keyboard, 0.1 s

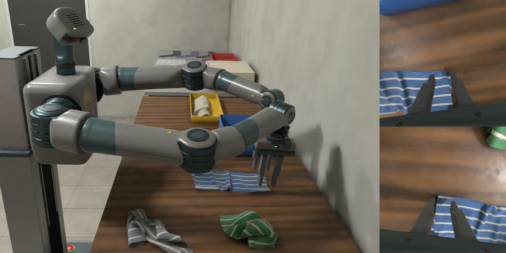R 282 634 1081, -6 100 6, -100 -6 1, 36. L 283 634 1194, -6 100 -6, 100 6 -1, 36. Base. Camera 676, 1 37 93, 100 -2 0

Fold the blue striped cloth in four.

R> d1 f2 x8 L> d1 f2 s1 x8
